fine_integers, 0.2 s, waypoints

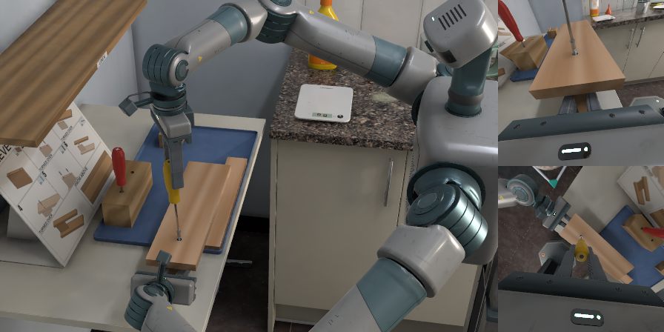R 610 100 275, 0 -1 -100, 56 -83 1, 27. L 610 104 30, 3 -91 -41, -100 -4 0, 18. Base. Camera 201 1258 1136, 17 -81 -56, -98 -21 0
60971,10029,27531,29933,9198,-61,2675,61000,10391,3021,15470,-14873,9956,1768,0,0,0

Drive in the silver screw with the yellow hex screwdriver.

61070,10052,27268,30510,-6940,83,0,60971,10376,2949,15535,-14907,9986,0,2,-51,-3
